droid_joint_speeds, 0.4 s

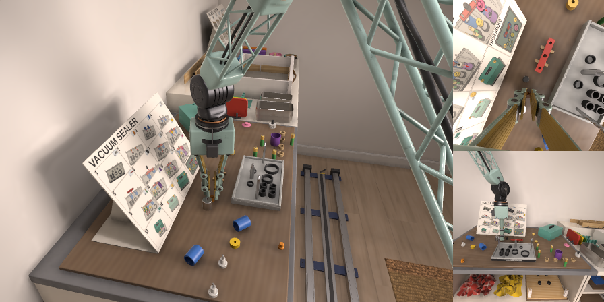R joints 41 36 108 0 36 32, 579 -478 45, 0 0 -100, -96 -28 0, 11. Torso joints 69. Base. Camera 387 225 674, 17 -82 -55, -97 -22 2

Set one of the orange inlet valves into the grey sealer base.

[0.03, -0.09, -0.03, 0.00, 0.12, -0.03, 0.95, 0.000, 0.000, 0.000, 0.000]
